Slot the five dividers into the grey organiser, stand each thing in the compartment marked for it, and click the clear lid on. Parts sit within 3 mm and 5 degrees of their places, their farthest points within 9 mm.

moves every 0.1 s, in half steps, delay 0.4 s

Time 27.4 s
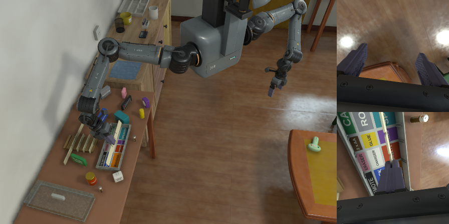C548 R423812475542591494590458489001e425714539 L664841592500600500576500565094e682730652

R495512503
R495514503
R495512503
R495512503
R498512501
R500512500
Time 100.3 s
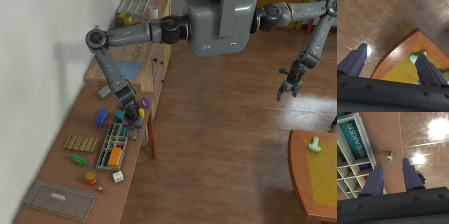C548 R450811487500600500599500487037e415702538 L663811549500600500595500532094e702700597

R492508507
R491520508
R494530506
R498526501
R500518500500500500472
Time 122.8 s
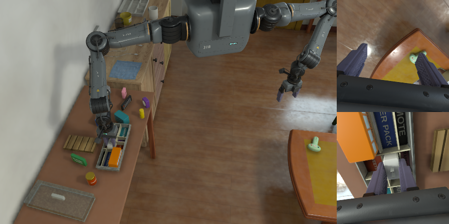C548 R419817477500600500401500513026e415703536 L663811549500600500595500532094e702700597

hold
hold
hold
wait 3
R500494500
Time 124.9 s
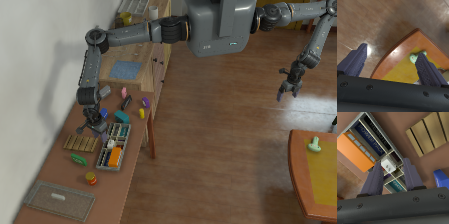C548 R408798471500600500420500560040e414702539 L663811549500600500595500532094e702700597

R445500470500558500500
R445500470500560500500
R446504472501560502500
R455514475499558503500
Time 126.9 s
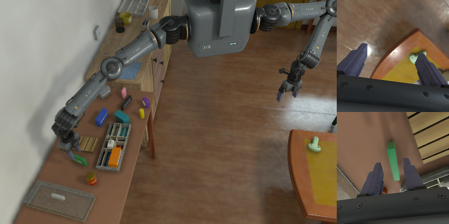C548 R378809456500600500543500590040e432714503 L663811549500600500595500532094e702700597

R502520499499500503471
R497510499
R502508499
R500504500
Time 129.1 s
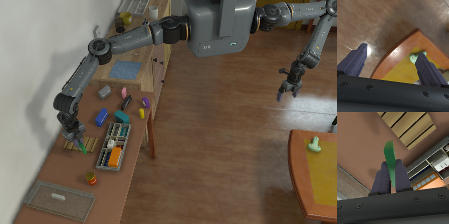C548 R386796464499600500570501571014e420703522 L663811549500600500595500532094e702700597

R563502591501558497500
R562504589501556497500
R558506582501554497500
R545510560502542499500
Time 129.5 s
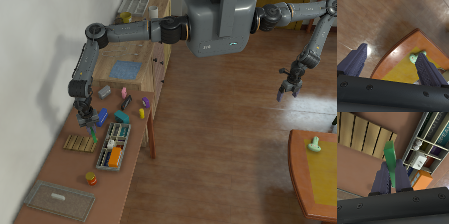C548 R400796483499600500594501535014e413700547 L663811549500600500595500532094e702700597

R522516529502522499500
R505514509500508500500
hold
R500502500
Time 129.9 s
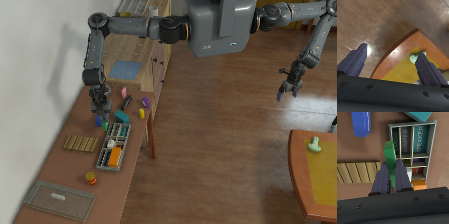C548 R413796501500600500600500494014e414697566 L663811549500600500595500532094e702700597

hold
hold
hold
R500508500
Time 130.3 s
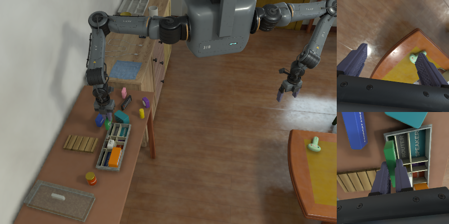C548 R415799503499600500599501487014e414697569 L663811549500600500595500532094e702700597

R500518500
R501534502
R501546502499500498500e496512486
R500544500
R499536498
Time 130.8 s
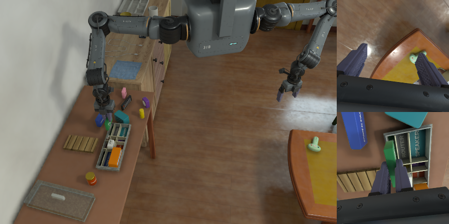C548 R415800503500600500599500487014e414697569 L663811549500600500595500532094e702700597

R500532500
R502530499
R500522500
R500512500
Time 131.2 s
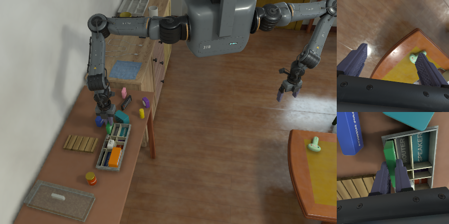C548 R415808503500600500599500487014e413699565 L663811549500600500595500532094e702700597

hold
hold
R502500499
R502500499500500500513
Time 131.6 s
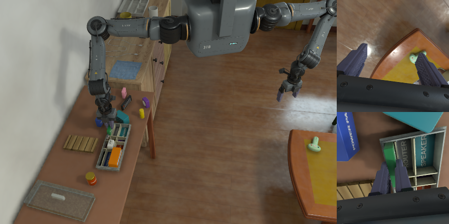C548 R415815503500600500599500487014e413700562 L663811549500600500595500532094e702700597

hold
hold
hold
hold
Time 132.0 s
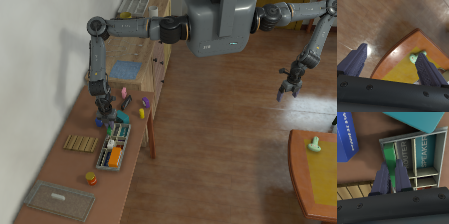C548 R415815503500600500599500487014e413700561 L663811549500600500595500532094e702700597

R500494500
R500484500
R500464500500494500500
R502448496500484500540
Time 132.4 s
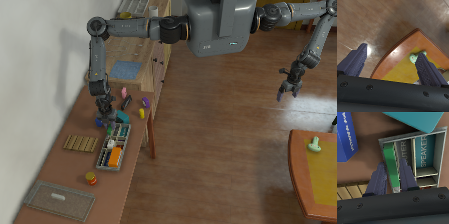C548 R415815503500600500599500487027e413700561 L663811549500600500595500532094e702700597

R517446478500466500500e502496503
R535456456500446500500e497504479
R551476437500436500500
R561492427501434502500
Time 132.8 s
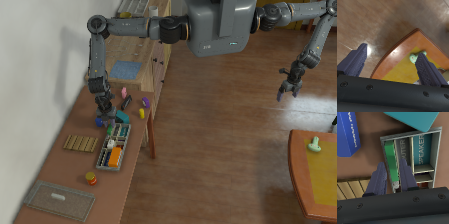C548 R415810503500600500600500491027e413699564 L663811549500600500595500532094e702700597

R565500422501436502500
R564500420500436500500
R562500424502436499500
R564500423500436500500
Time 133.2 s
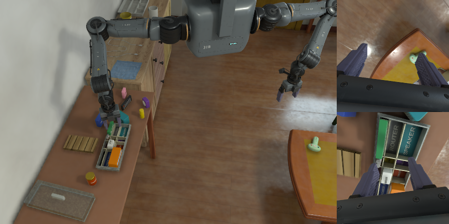C548 R424802492500600500595500532065e413699559 L663811549500600500595500532094e702700597

R564500420500436500500
R564500423500436500500
R560502425500440500500
R554506433500444500500e535504426
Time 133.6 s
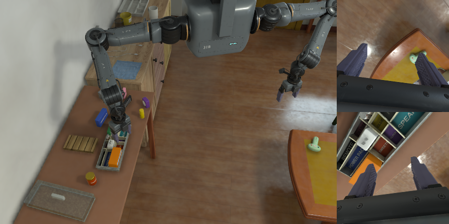C548 R438802475500600500568500573067e414701539 L663811549500600500595500532094e702700597

R536512458500462500500
R513516483498482501500
R502514499
hold
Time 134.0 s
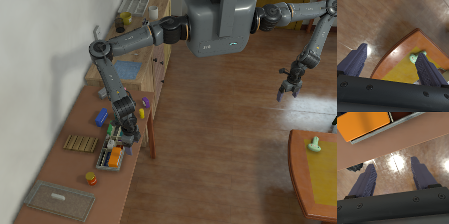C548 R452802458500600501526499596067e421704520 L663811549500600500595500532094e702700597

hold
hold
B500500499
B500502493
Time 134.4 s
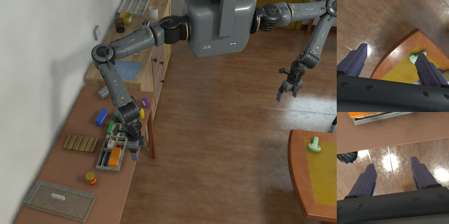C548 R455805454499600500513500599067e424705513 L663811549500600500595500532094e702700597

B500505481
B501509467
B501513454
B501515443
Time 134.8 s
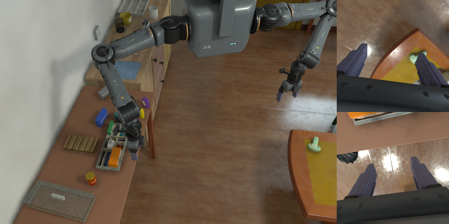C548 R454805454499600500514500599067e424705513 L663811548500600500595500532094e702700597

B502517435
B502519430
B502520428
B502519428
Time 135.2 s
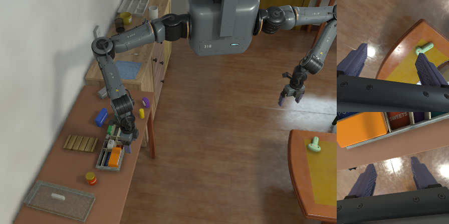C548 R446805467499600500525500597067e423705526 L664811537500600500598500521094e707700583

B502518431
B502517437
B502515445
B501512455
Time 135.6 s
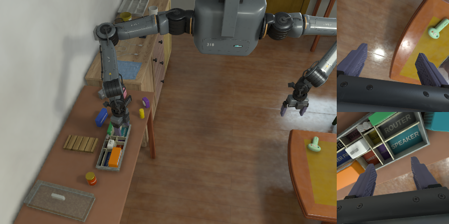C548 R433805494500600500545500589067e423705556 L661811515500600500600500499094e713700552

B501508467
B500505481
B500502493
hold
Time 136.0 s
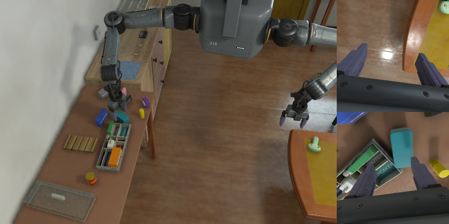C548 R427805519500600500561500579067e429705583 L655811497500600500598500480094e713700522

hold
hold
hold
R506504494
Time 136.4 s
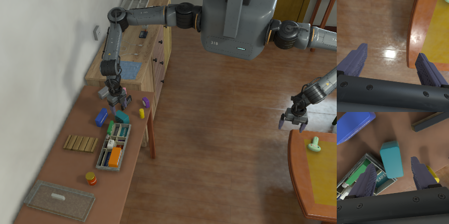C548 R426805526500600500565500576067e433705592 L653811492500600500597500475094e711700511

R510512489500498500500
R508530490
R506546494499498498500
R505542497
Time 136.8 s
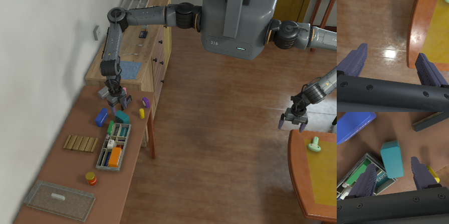C548 R426805525499600500565500576067e432705591 L653811492500600500597500476094e711700512

R502530499500498500471
R499518498
R499508498
hold
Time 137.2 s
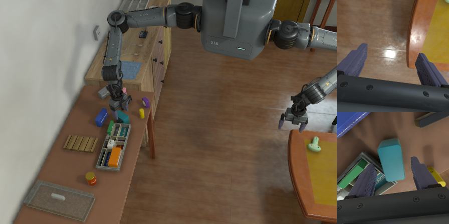C548 R428812524500600500564500577067e433707588 L653811492500600500597500476094e711700512

hold
hold
hold
hold
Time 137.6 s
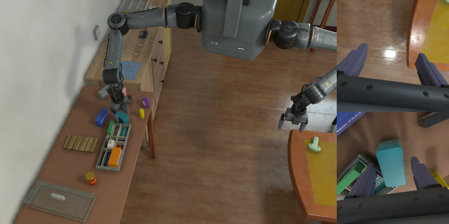C548 R428816523500600500563500577062e433708586 L653811492500600500597500476094e711700512

hold
R500496500
R500490500
R500474500
R498458501500504500500
R499440498500514500500
R501432497500528500500
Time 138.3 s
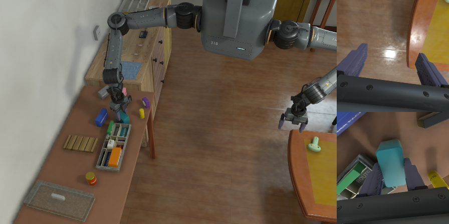C548 R428816523500600500563500577042e433708586 L653811492500600500597500476094e711700512

R504438486500542500500
R505452474502552499500
R510470457502556499500
R511484444500558500500e501496451
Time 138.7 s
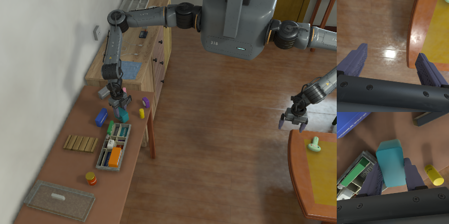C548 R428807523500600500567500574042e433706589 L653811492500600500597500476094e711700512

R513494439500558500500e504498444
R513498439500558500500e505504439
R513504443500554500500e508506442
R510508454500548500500
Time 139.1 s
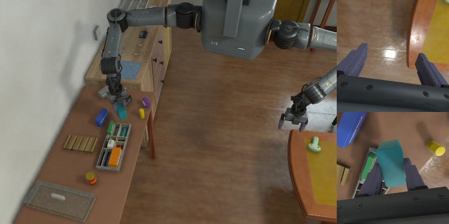C548 R429796518500600500590500544042e432704586 L653811492500600500597500476094e711700512

R505512474500532500500
R503514489498514501500
R501508497
R500502500500500500500
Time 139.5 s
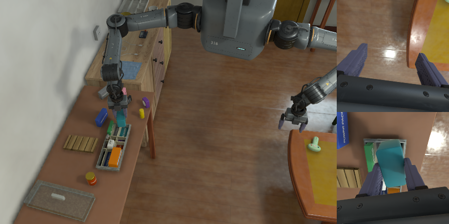C548 R432796505500600500600500502042e434704573 L653811492500600500597500476094e711700512

hold
hold
hold
R500508500
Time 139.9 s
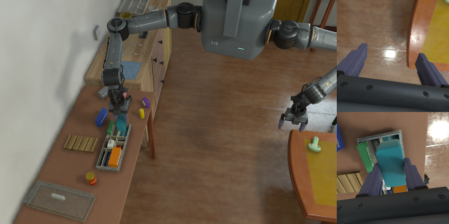C548 R433798501500600500599500487042e434706570 L653811492500600500597500476094e711700512

R500518500
R500532500
R500542500
R500544500
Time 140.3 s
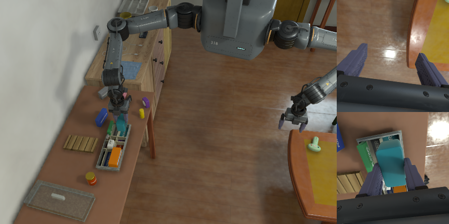C548 R433799501500600500599500487042e434706570 L653811492500600500597500476094e711700512

R502538499
R500532500
R499528498
R497520499500502500500
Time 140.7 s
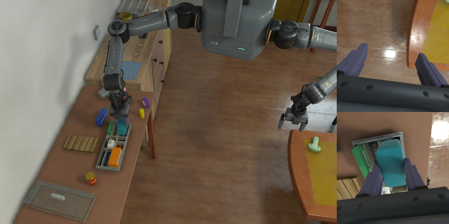C548 R433807501500600500599500487042e435709568 L653811492500600500597500476094e711700512

R499512498
hold
hold
hold
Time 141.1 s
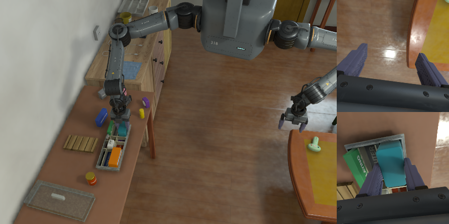C548 R433814501500600500599500487042e436712567 L653811492500600500597500476094e711700512

R499500503
R499500503500500500513
hold
hold
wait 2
